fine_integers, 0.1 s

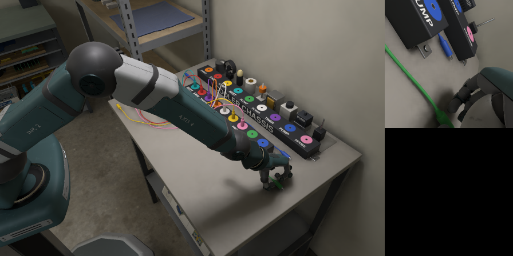R 707 -202 855, 8 -36 -93, 99 15 3, 11, tips 18 29 106, 18 65 108, 6 44 75. Base. Camera 349 -540 1537, 23 69 -69, 92 -38 -8
70740,-20157,85477,18429,21304,-3224,1079,1773,2868,10601,1787,6539,10799,628,4354,7459,0,0,0

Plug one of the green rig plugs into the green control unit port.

70811,-20078,84570,18383,21225,-3204,1089,1770,2891,10624,1788,6526,10795,624,4322,7499,2,0,-1
